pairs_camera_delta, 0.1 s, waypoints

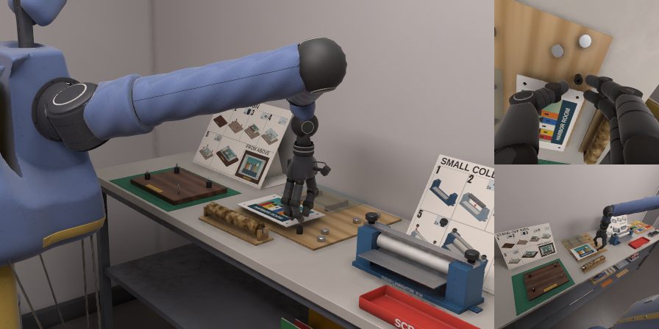R 157 140 1965, -2 96 29, -62 22 -76, 27, tips 0 -25 177, 15 24 178, -15 24 178. Camera 766, 1 -96 -29

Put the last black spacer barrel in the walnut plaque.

position x=+0 y=+7 z=+2 rotation rx=+0.3 ry=+0.0 rz=+0.0 thumb thumb_x=+0 thumb_y=+0 thumb_z=+0 middle middle_x=+0 middle_y=-1 middle_z=+0
